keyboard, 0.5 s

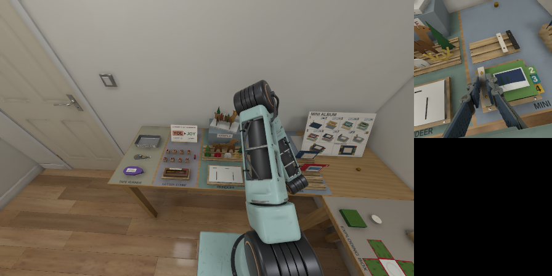R 337 694 427, 5 76 64, 100 -1 -6, 15. Base. Camera 780, 0 71 71, 100 0 0

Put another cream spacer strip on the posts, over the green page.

> f11 w1 x6
